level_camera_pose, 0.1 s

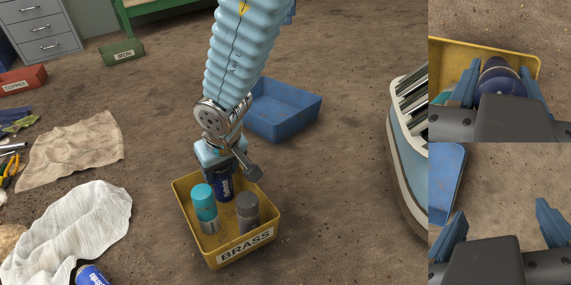R 218 222 921, 0 100 0, 35 0 94, 94. L -49 405 411, -15 94 31, 90 0 43, 50. Camera 484, -9 61 79, 99 15 0
R555556480500600500535500594094 L488601353485594531590500543050

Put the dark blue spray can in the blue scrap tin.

L488597353485594531590500543045
